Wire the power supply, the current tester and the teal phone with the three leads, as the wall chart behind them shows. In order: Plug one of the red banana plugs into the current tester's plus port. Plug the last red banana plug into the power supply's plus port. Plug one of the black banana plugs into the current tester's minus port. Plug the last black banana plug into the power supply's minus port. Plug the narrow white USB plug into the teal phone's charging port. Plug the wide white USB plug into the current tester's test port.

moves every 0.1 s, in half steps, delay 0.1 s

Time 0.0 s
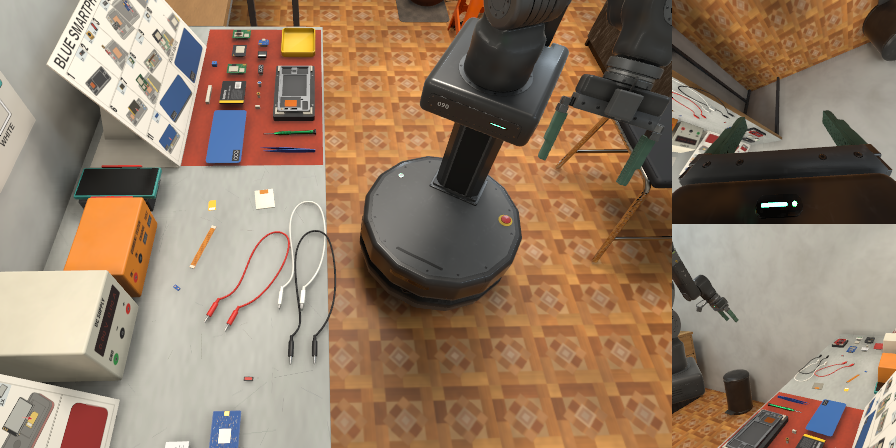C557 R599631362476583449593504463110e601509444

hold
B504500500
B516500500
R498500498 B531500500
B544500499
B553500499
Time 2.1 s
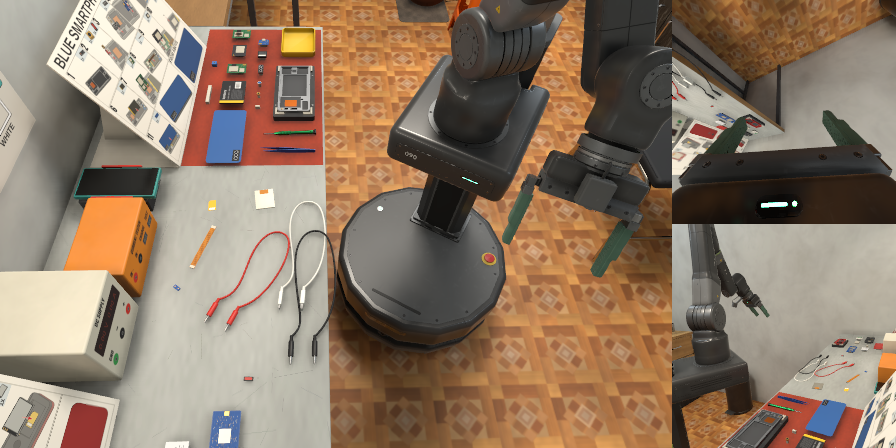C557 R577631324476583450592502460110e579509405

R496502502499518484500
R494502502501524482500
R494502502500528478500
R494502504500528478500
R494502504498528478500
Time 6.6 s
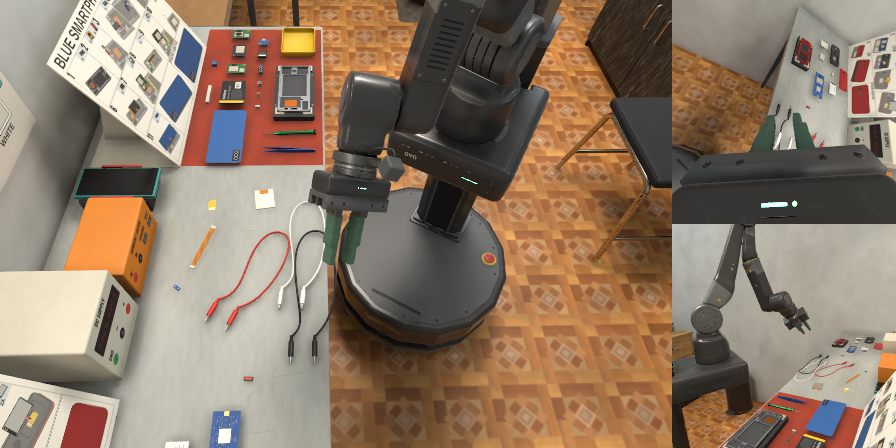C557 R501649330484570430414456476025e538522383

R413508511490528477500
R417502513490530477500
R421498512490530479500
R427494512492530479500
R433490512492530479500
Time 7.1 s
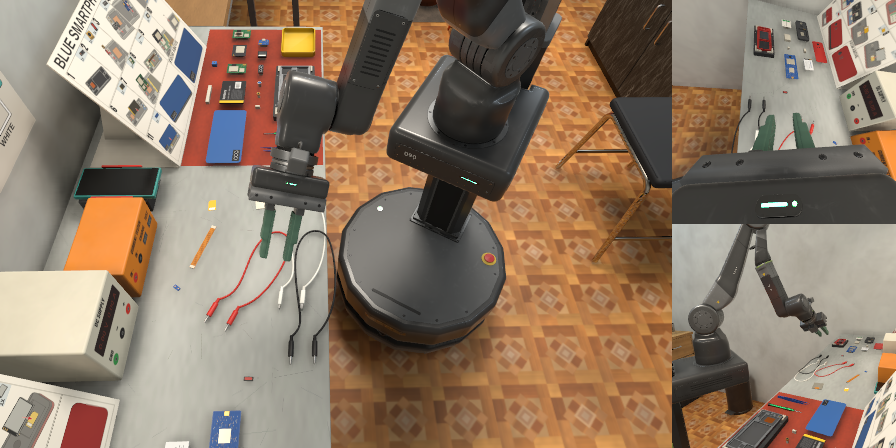C557 R478650333480568429403475504025e524526388

R437488511492530479500
R441488511492530481500
R441494511492532481500
R443506509490530481500
R454536502493522485500
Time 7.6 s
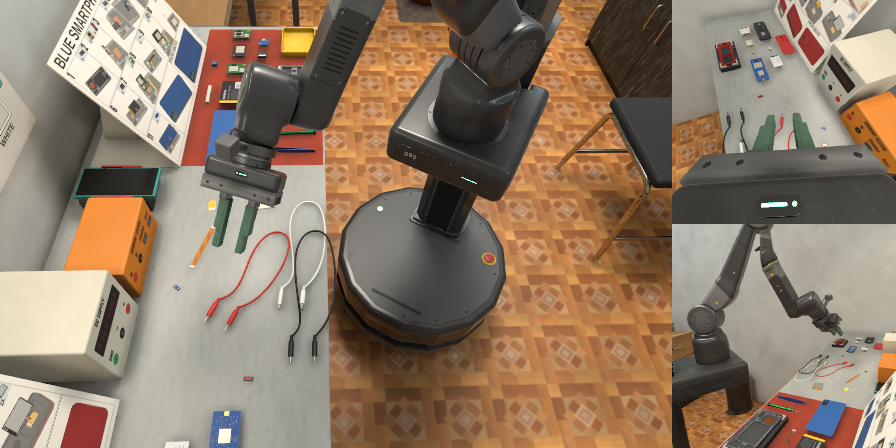C557 R461649336473567431405495532025e517529391

R467562493495514490500
R481570488498508496500
R493564489
R499552492
R500540494
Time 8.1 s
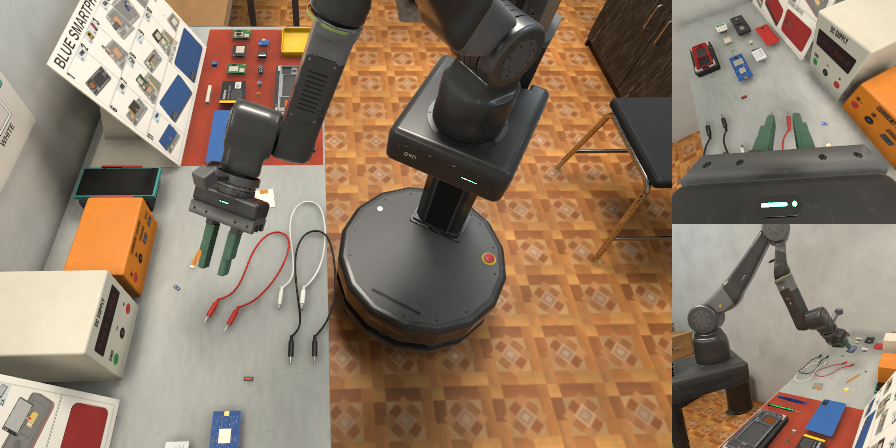C557 R456665333472567431408501539025e506542382

R500528496
R502516498
R502506500
R502500500
hold
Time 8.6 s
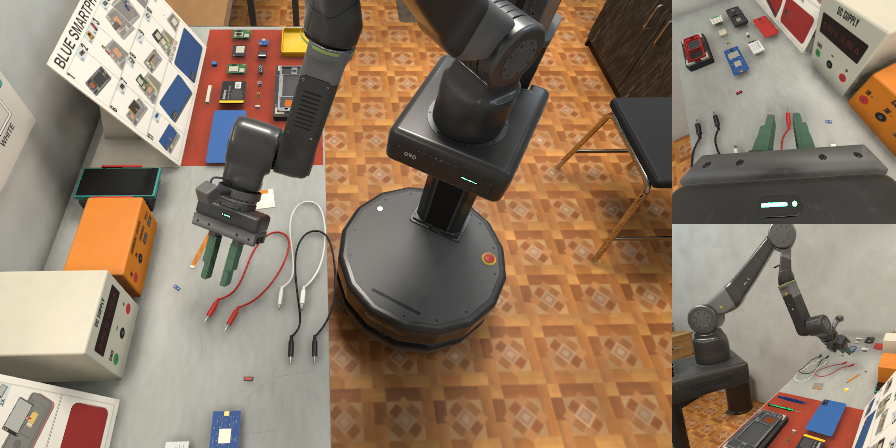C557 R456670332472567431408500539025e503545380

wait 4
R504496502
hold
R504496502
hold
hold
R495510490
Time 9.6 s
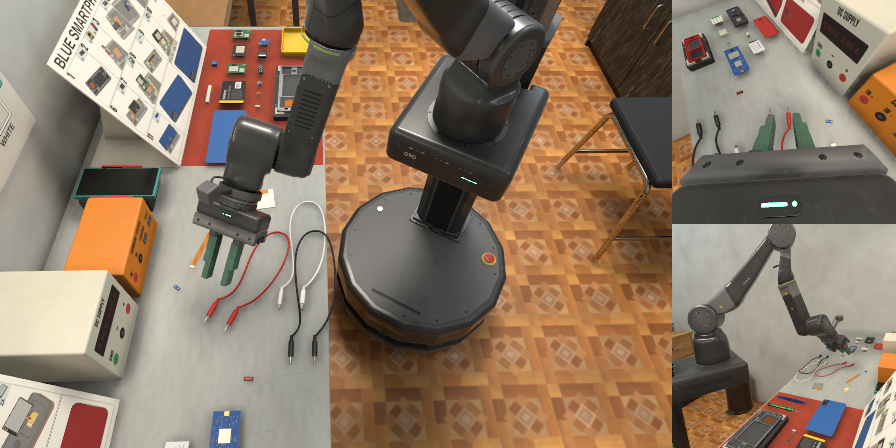C557 R456670333472567431408500539025e504545380

R488524481
R486534477
R486536479
R491534485
R495528492
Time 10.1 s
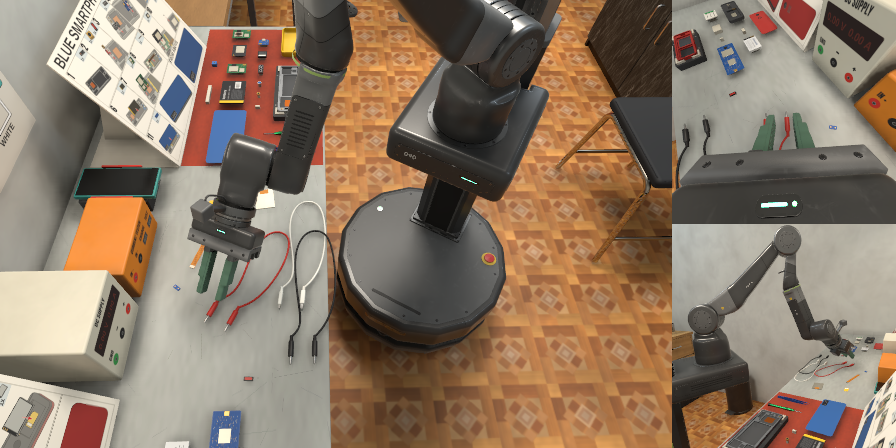C557 R452677327472567431408500538025e499553374

R500520496
R502514500
R502508502
hold
hold
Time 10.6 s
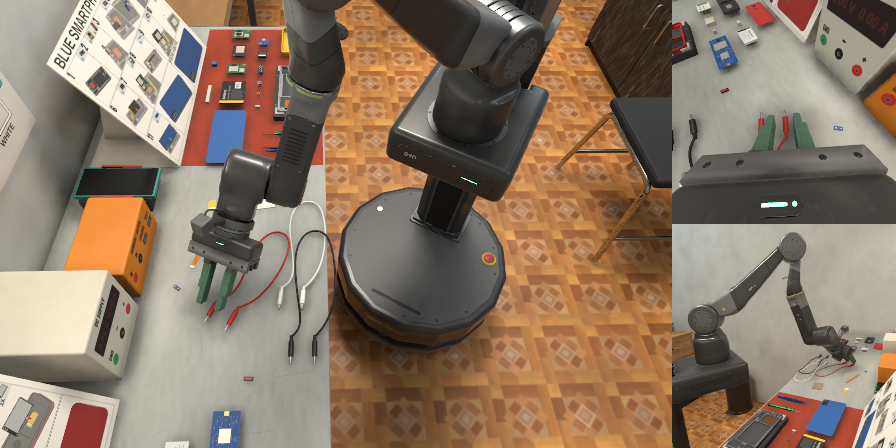C557 R452682327472567431408500539025e498557373

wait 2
R502504498
R500510494
R500514494500498500500
R500512496
R500510498
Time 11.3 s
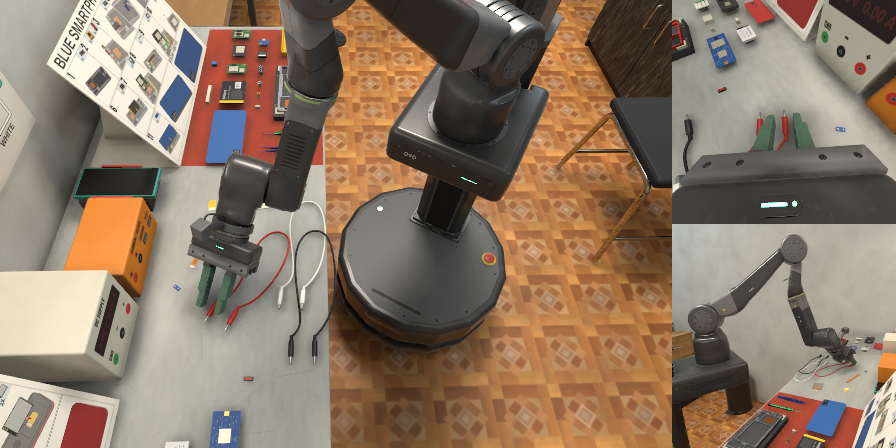C557 R451685326472567431407500538025e496559372

R502508500
R502506500
hold
hold
R502500500500500500475
hold
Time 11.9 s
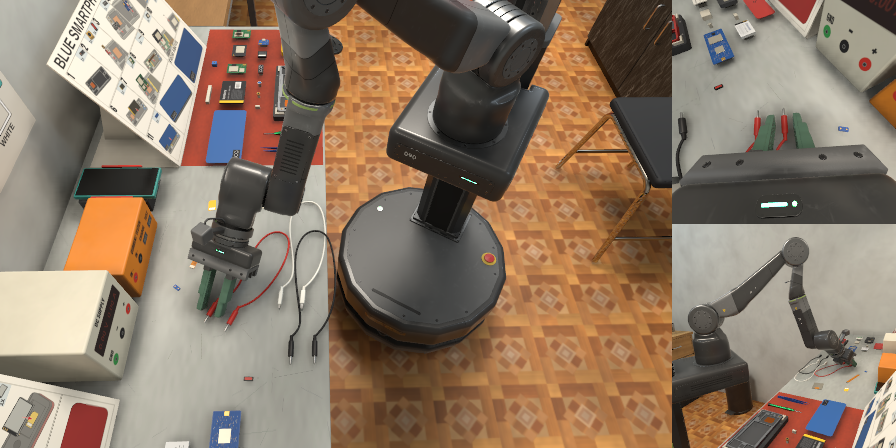C557 R451686326472567431407500538025e496561371

hold
hold
hold
hold
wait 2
R504482500
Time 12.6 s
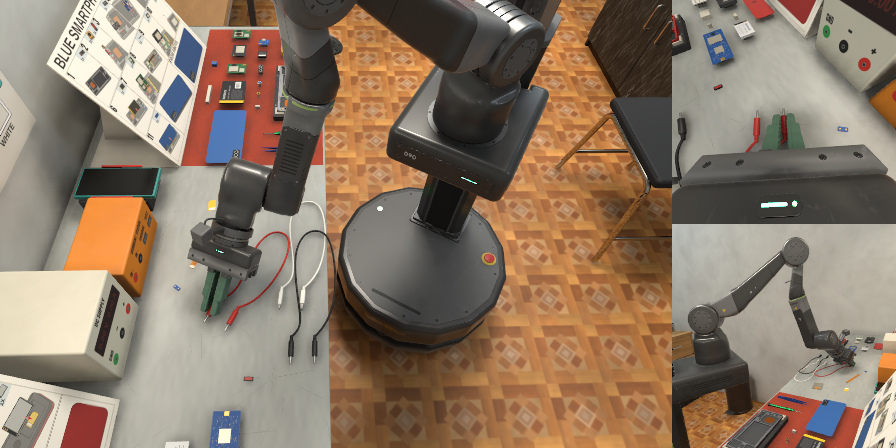C557 R451686326472567431407500538008e496561371

R504464500
R500448502500508502500
R496442504498516502500
R496450502494522502500
R494464502492526505500
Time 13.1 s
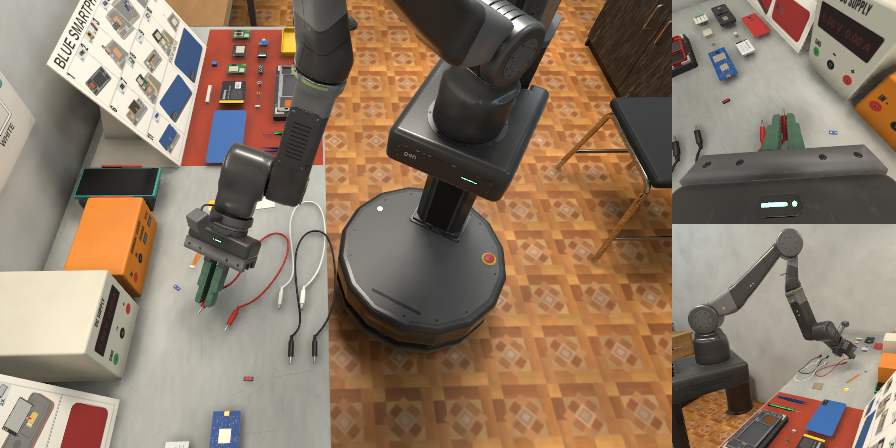C557 R450675326465566433412500547008e503551372

R494472502491528507500
R492474503489530509500
R492476505489530511500
R491478507489530511500
R489478509491532511500
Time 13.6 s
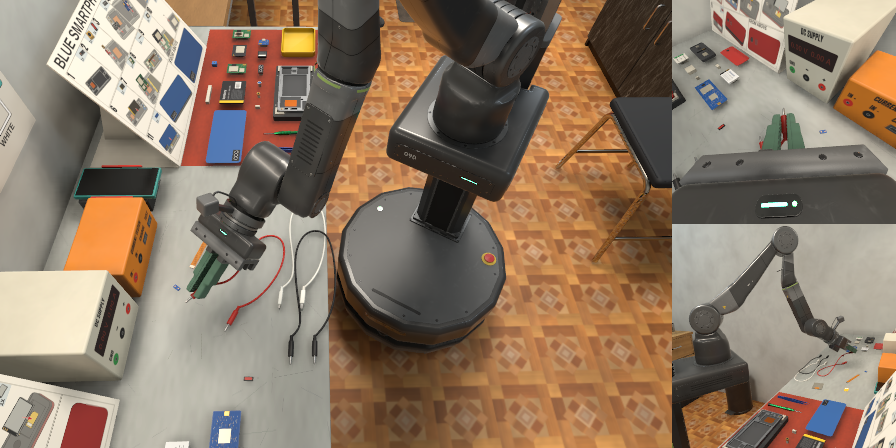C557 R448668327443555439427500569008e510548366

R487482511493532509500
R487486513497532506500
R487490515498532502500
R489492515502530498500
R489496515503526494500
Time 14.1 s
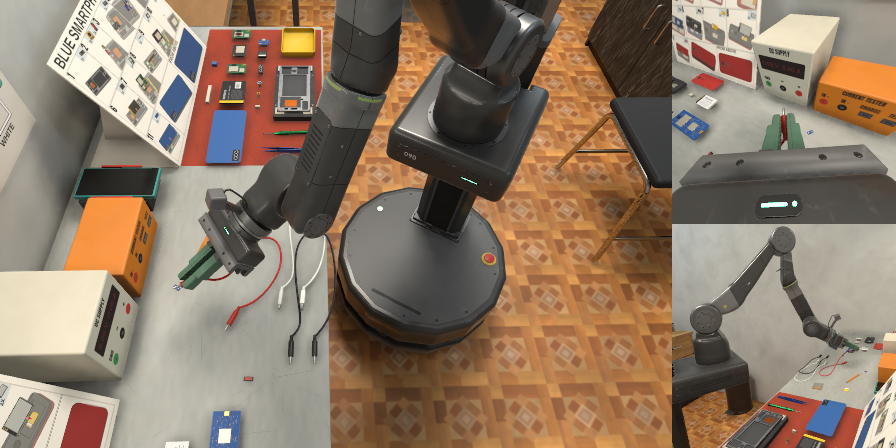C557 R444665330425551457450500587008e516546363

R489498513505524492500
R491500515505522490500
R491502515503520490500
R491502513503520490500
R491502513503520490500
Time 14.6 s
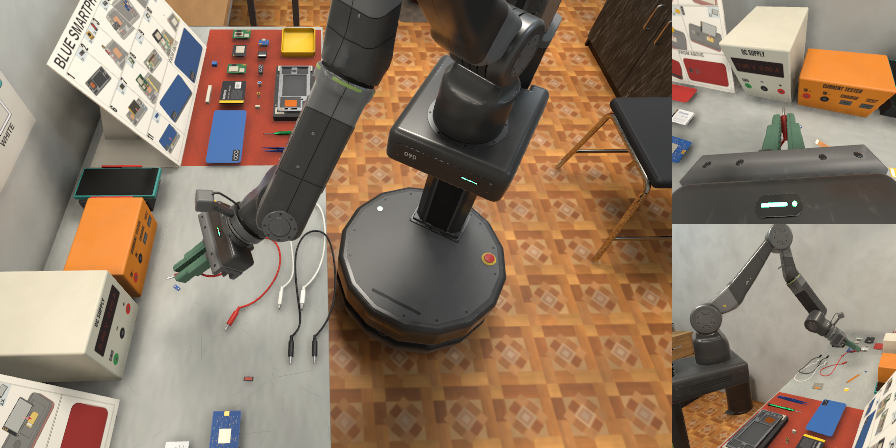C557 R441666333423559475469500595008e517543366

R493504513503518490500
R491504513501520490500
R489504513501522490500
R485508513501522490500
R481512514500522494500
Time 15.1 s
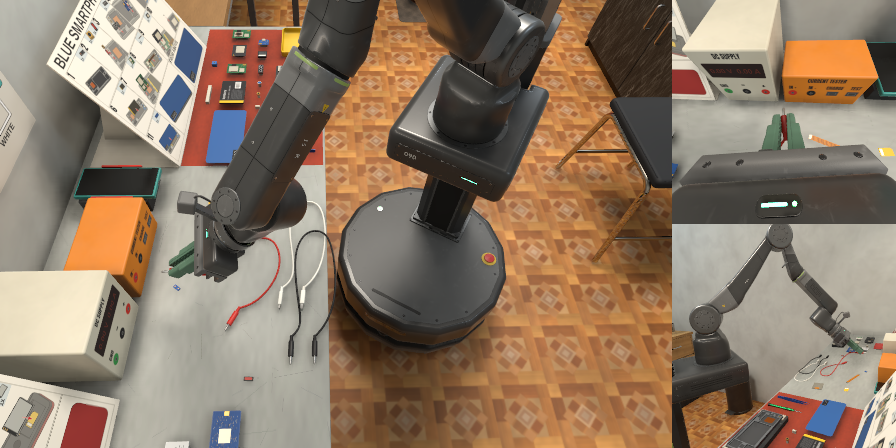C557 R437668337426566492490500599008e513543370

R475516512500516496500
R474520506500510498500
R478518504
R486512503
R494504502
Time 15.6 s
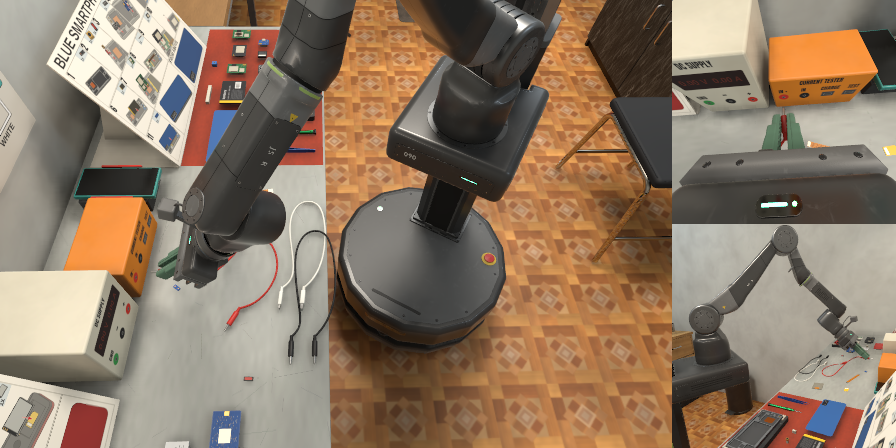C557 R431672338426567497496500600008e508548369

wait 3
R502498500
hold
hold
R494508500500502502500
R486518499
R482520499
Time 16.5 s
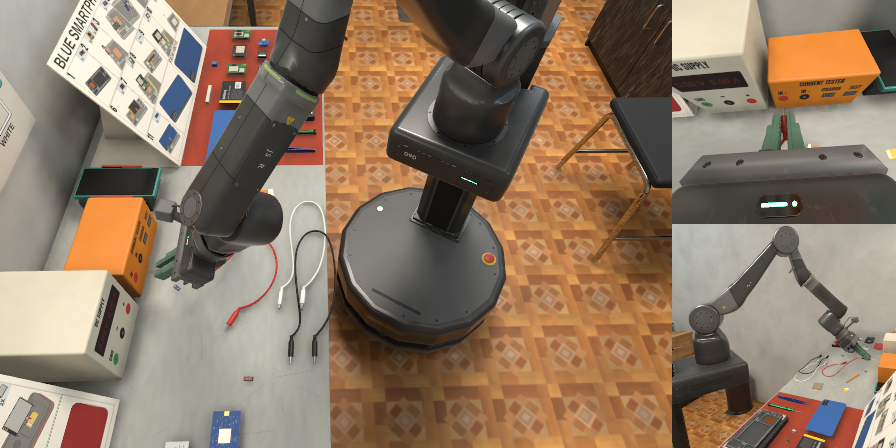C557 R430674338426567498497500600008e506551368

R482514501
R484508501
R488502501
R488498501
R488498501500502500500
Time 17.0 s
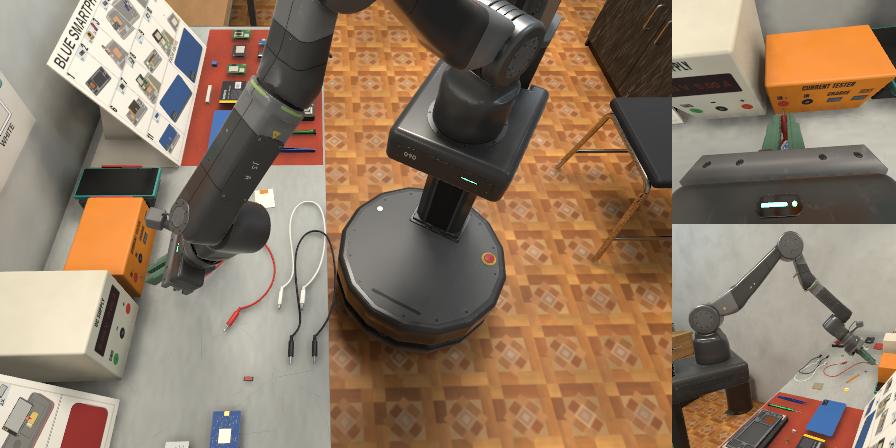C557 R425677338426567498497500600008e503554368

R488498501
R490498499
hold
R498496500
hold
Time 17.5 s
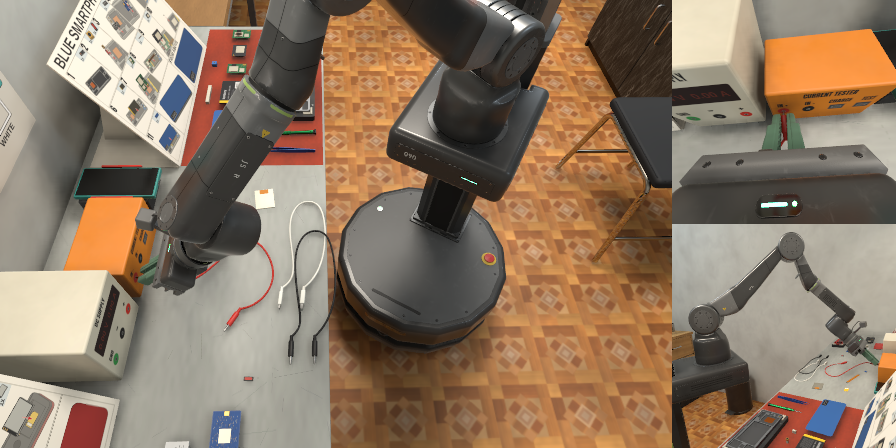C557 R422677338426567499498500600008e502555369

hold
R496496500
R490496501
R486496501
R484496499
hold
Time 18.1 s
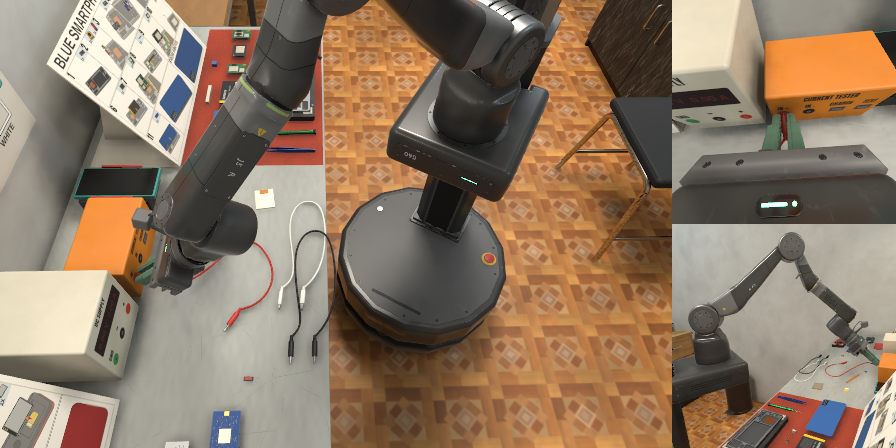C557 R421677338426568499498500600008e501556370

hold
hold
R490496501
R486496499
R484496499
hold
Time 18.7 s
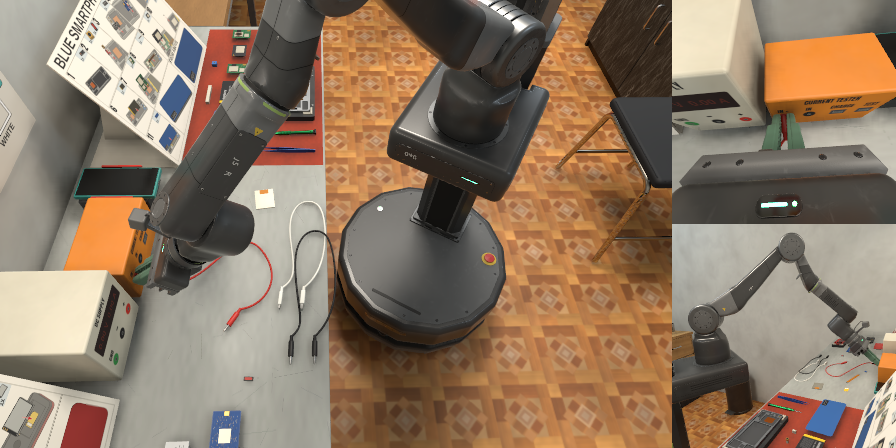C557 R420677338426568499498499600008e501556370

hold
R490496499
R496496500
R502496500
R504496502
R504496502
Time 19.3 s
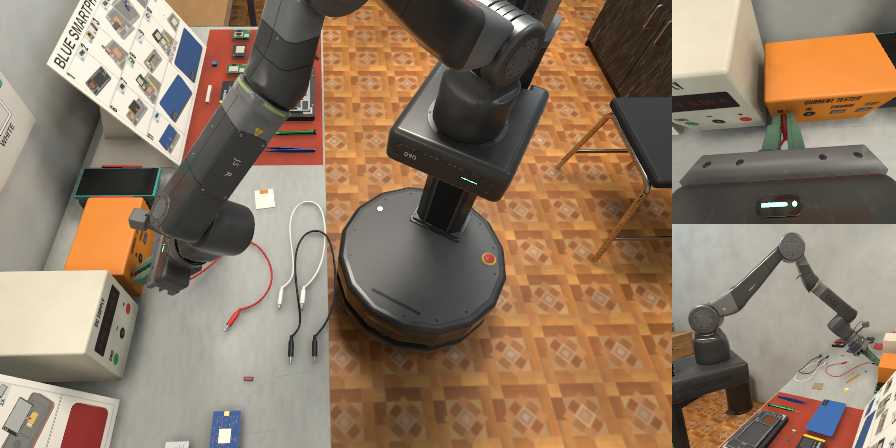C557 R420677338426567499498500600008e501555369

R504496502
hold
hold
R502496502
R500496500500500502517
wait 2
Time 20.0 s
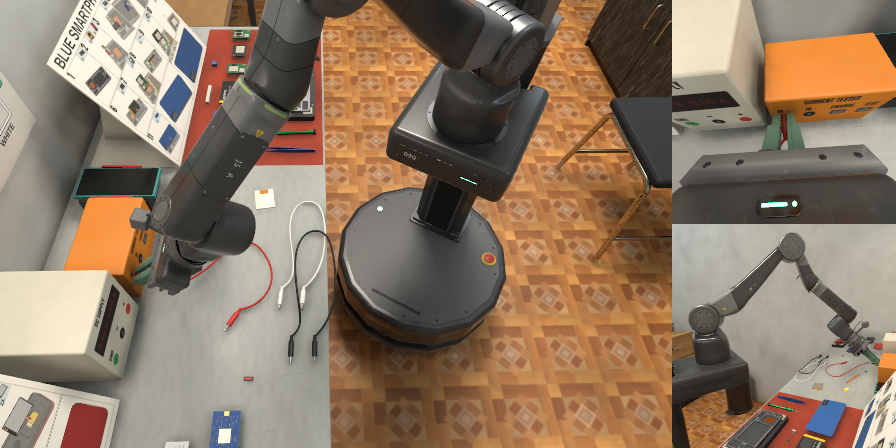C557 R420677338426567498498500600008e501556369

hold
hold
hold
R502496500
R508484499
R516466501
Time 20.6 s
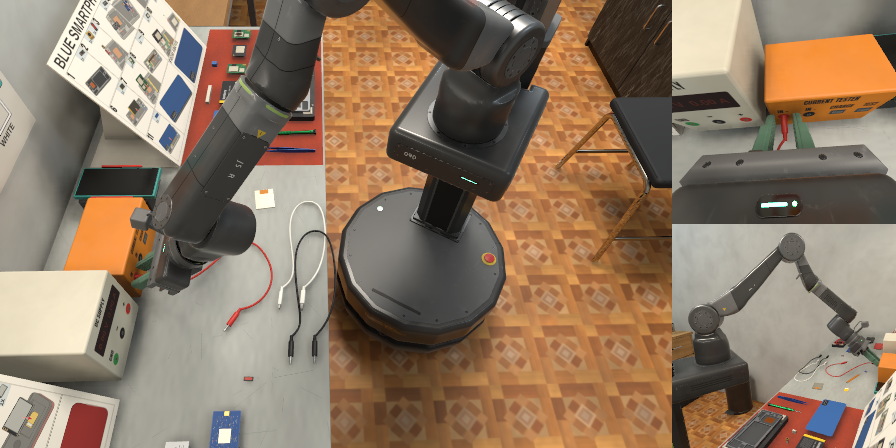C557 R421676338425567498498500600025e502555369

R532450501500498500500
R542442499500494500500
R542450497500486502500
R538464495498478506500
R530476496499478508500
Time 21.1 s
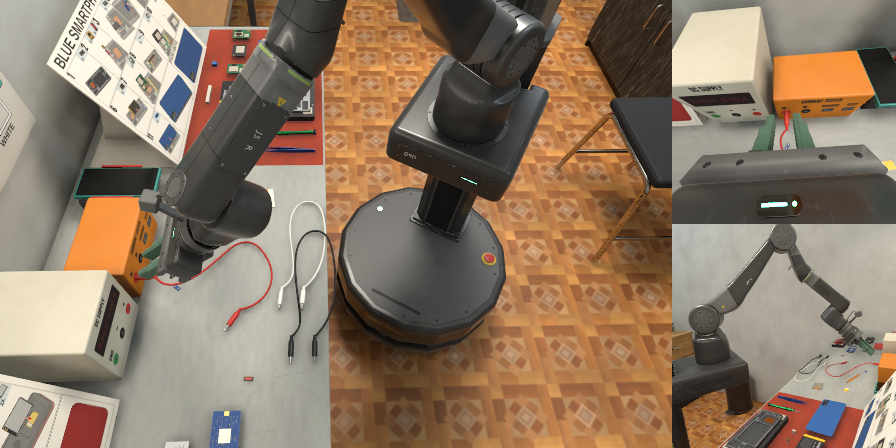C557 R429664337425566493490500600025e511543373

R524482496499480508500
R520486494499482510500
R518488497499484510500
R518490497497486510500
R520488496497484510500
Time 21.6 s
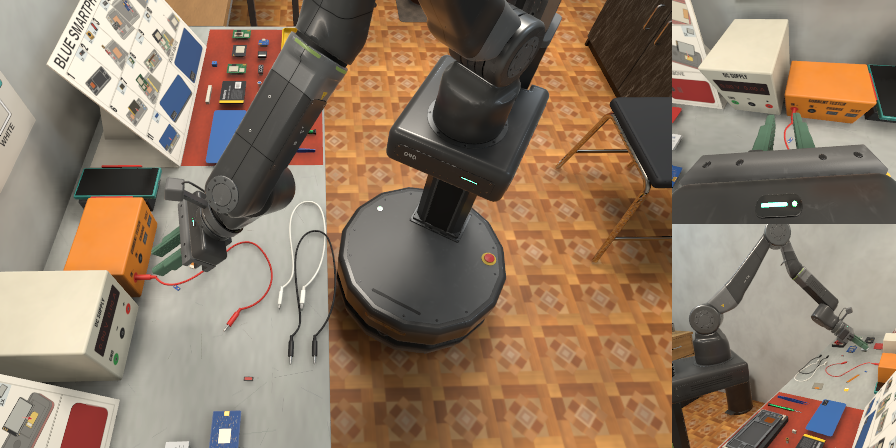C557 R434660336422559478473500596025e516540371

R522490494497484510500
R522488494497482510500
R524490494497480508500
R528490494497478508500
R532492493497476506500
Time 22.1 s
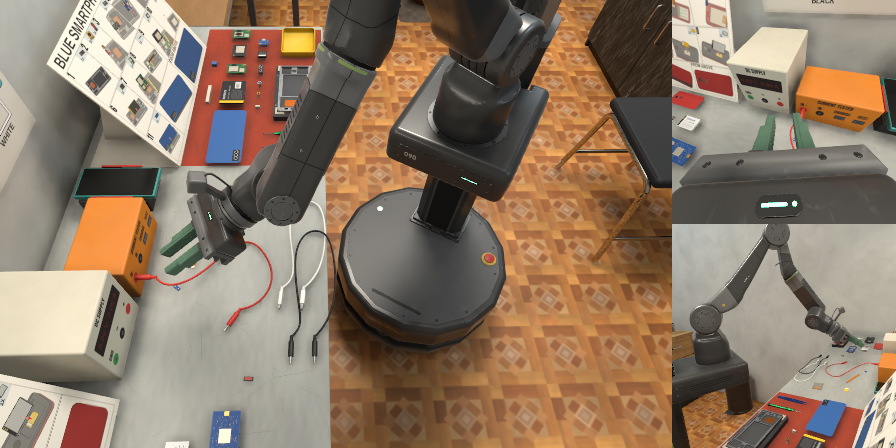C557 R440658334423552463457500590025e518540369

R535492491498472502500
R540494493504470496500
R544498492507468491500
R544504494509468487500
R544506496511468487500
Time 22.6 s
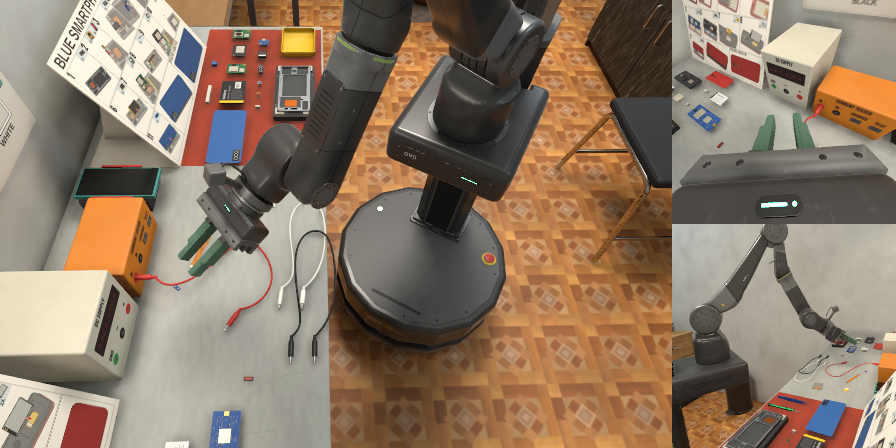C557 R451657332440557444432500573025e519537372

R546506496513470489500
R548510494513470489500
R548514494509472493500
R544520494504476496500
R531528491502484498500
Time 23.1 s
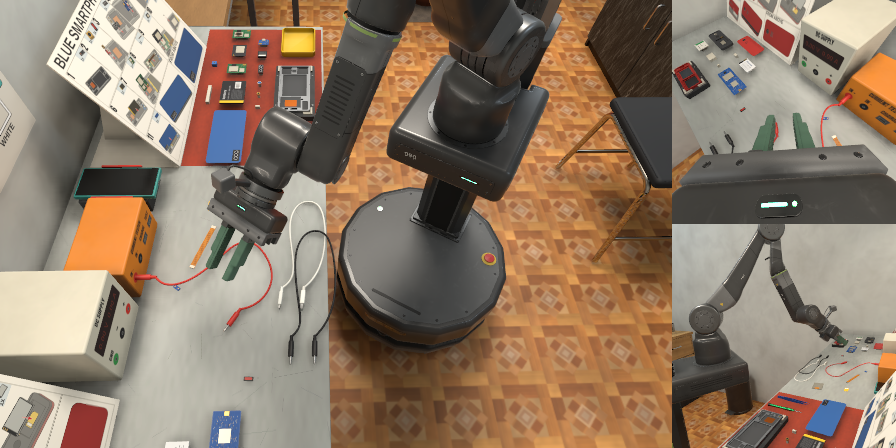C557 R462660331459566438417500555025e518536375

R517532491500490500500
R507528493500496500500
R502518496
hold
hold
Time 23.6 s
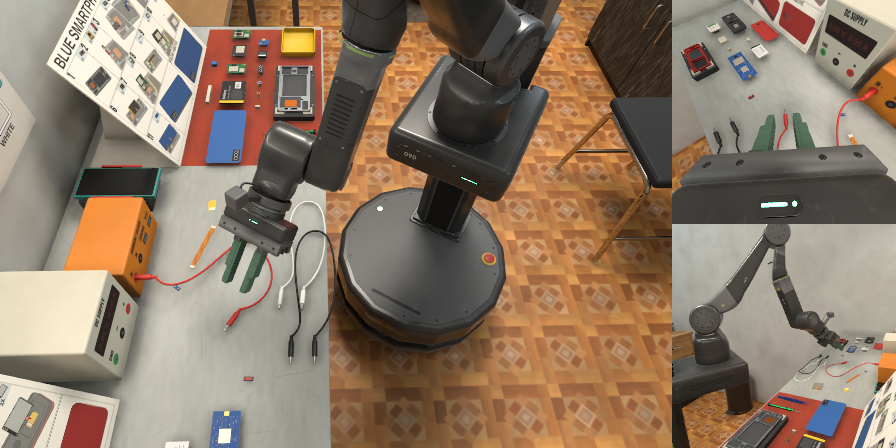C557 R465667329463567436413500550025e515541371

hold
hold
hold
R495514492
R491530485
R488544477
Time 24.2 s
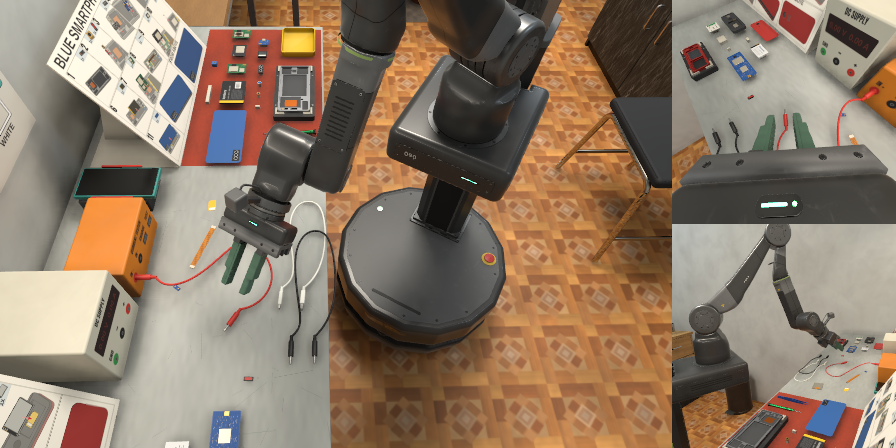C557 R464670327463567436413500550025e513544369

R488548475
R490548481
R493542489
R498532494
R500526498
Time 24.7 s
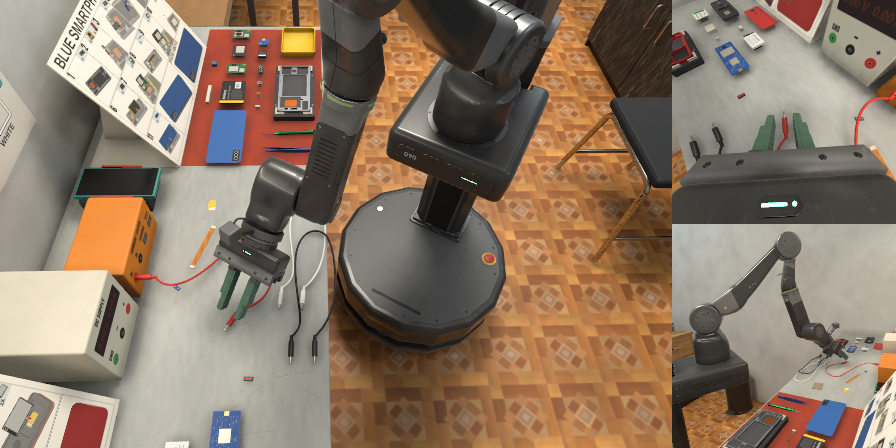C557 R461682322463567436413500550025e507555362

R502520500
R502514502
R502508502
hold
hold
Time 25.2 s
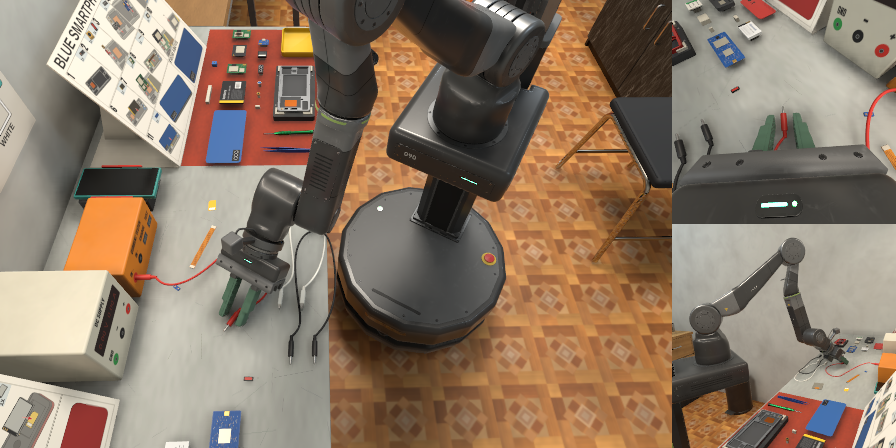C557 R461686322463567436413500550025e506558361

R502500500500498500475
hold
R502500500500500500500
hold
hold
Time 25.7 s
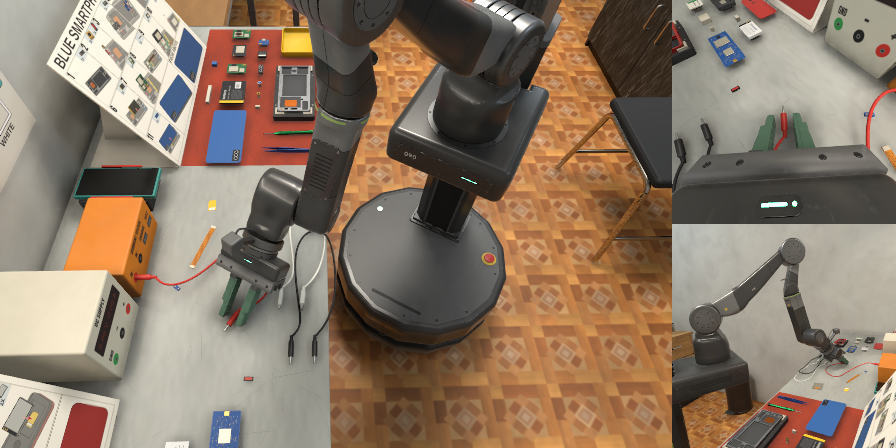C557 R461686322463567435413500550009e506558361

hold
hold
hold
R502482500
R502464500
R498444502500506500500
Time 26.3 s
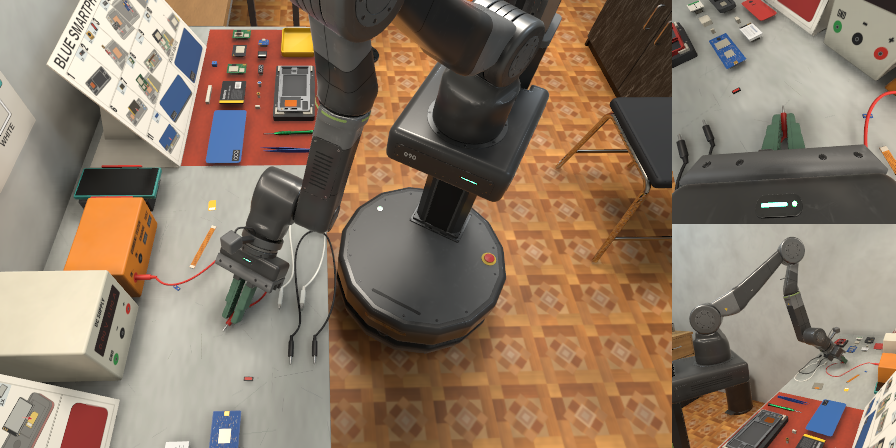C557 R461683322463567436413500550008e507555362

R494436502498514502500
R492444501494522504500
R490458501493526507500
R488468501489528509500
R486474501487530511500
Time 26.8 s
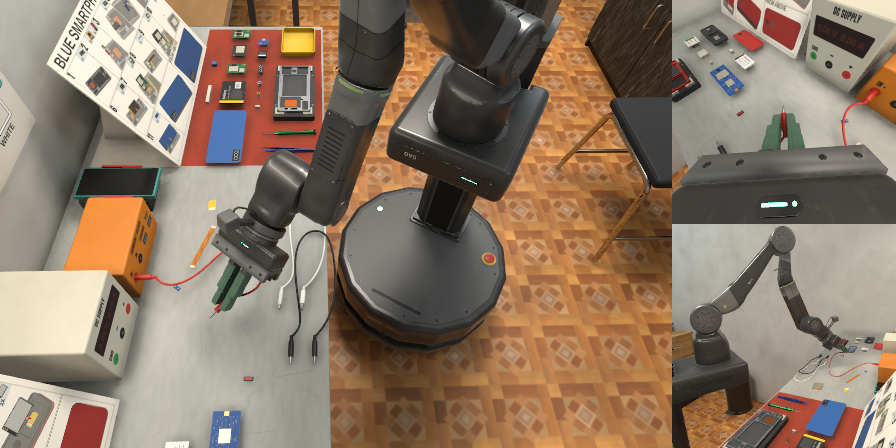C557 R458670322448562440424500566008e516546363

R484478501487532513500
R480480502489532515500
R478484504493532511500
R476488504497532506500
R476492504500530502500
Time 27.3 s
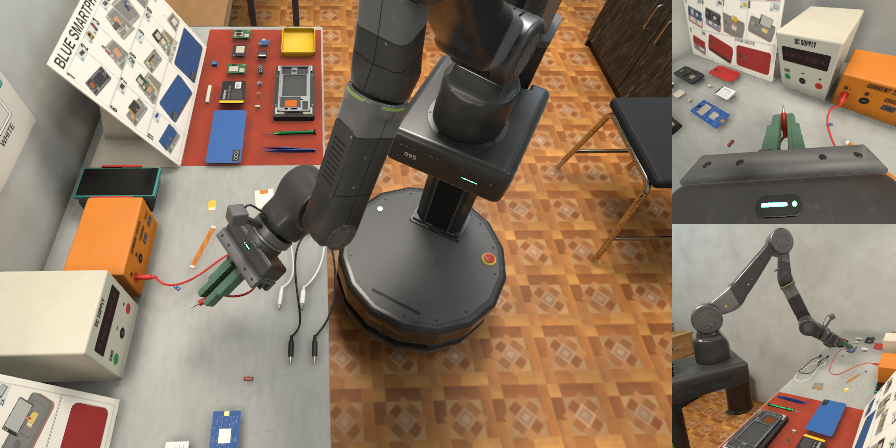C557 R452666323427551454447500585008e521546358

R476496504502528498500
R478500504503524494500
R480502504503520490500
R480502504503520490500
R480502502503520490500
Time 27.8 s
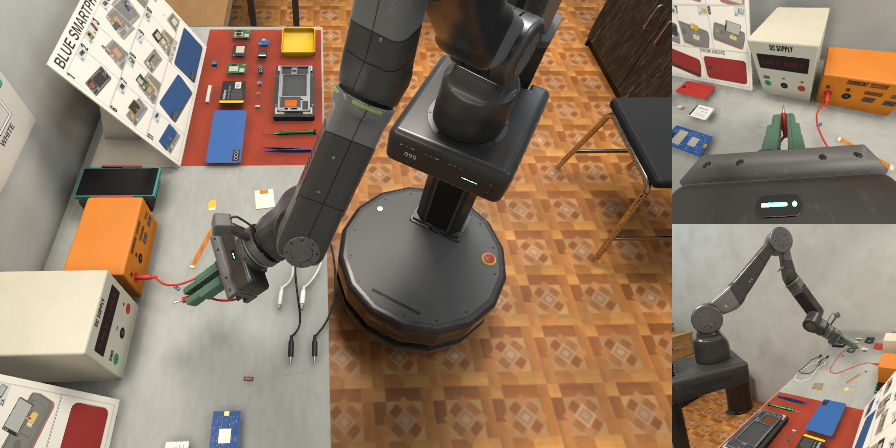C557 R446666323422556472467500594008e520545360

R482502501503518488500
R482502503503518488500
R482504503503518488500
R482508501501520488500
R476510502501522490500
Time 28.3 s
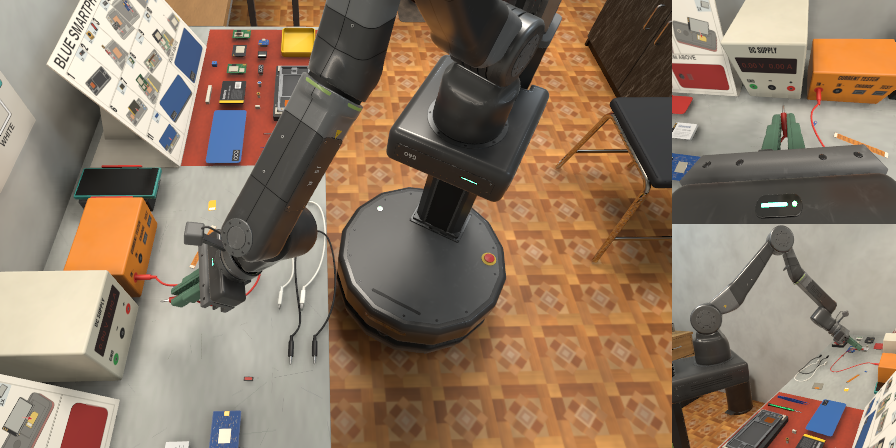C557 R441667323425565488484500599008e516546363

R472512502502522494500
R468516503500516496500
R470518500498510498500
R478516502
R486512501
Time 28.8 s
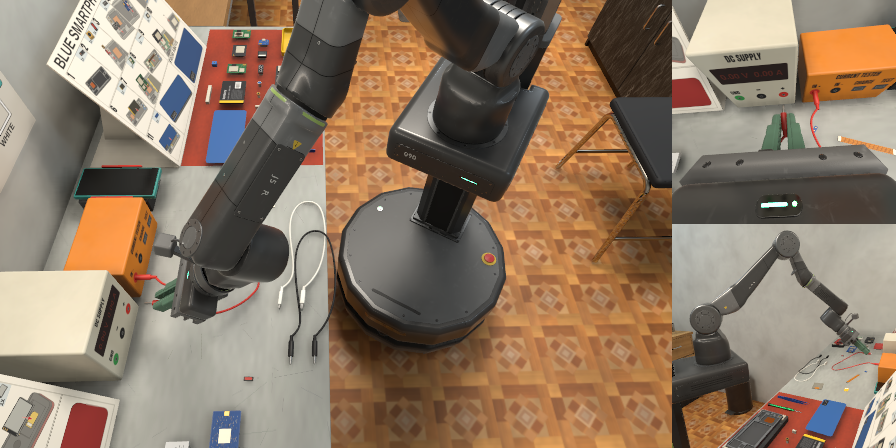C557 R433672323426567498497500600008e510552362

hold
R500500500
hold
hold
hold
R492506501500500502500
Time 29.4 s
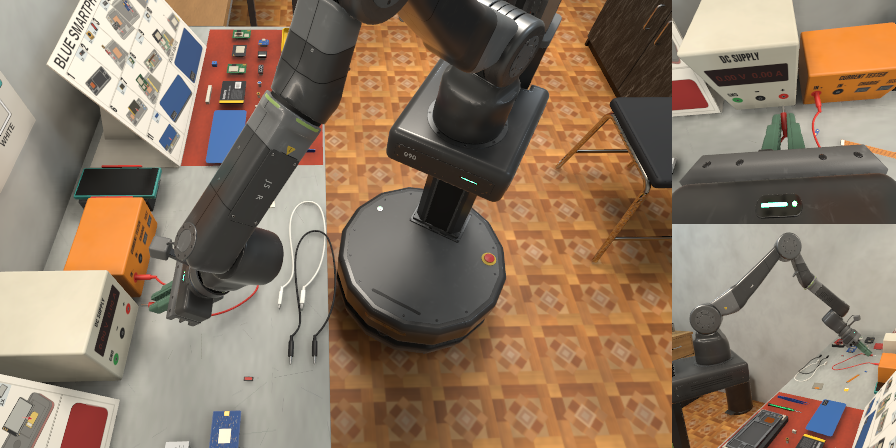C557 R432673323426567497497500600008e509553362

R482514501500502502500
R478518502500502502500
R482514501
R484506499
R486502501
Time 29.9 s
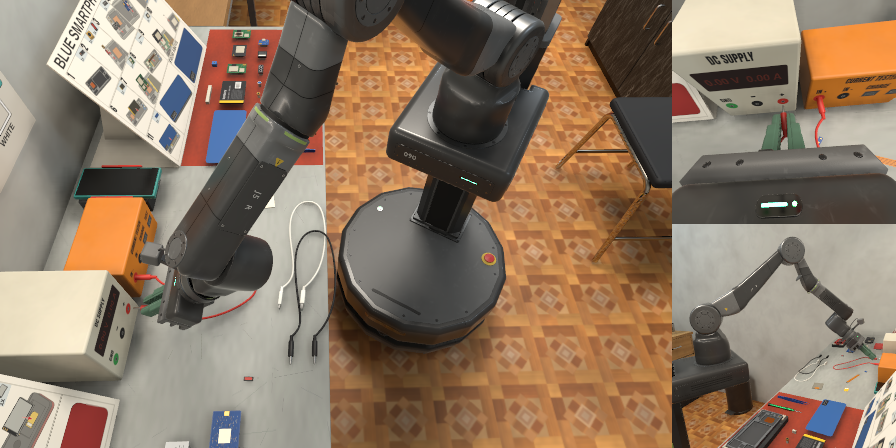C557 R427677323425566498498500600008e506558361

R488500501
R488498501
R490496501
R488496501
hold
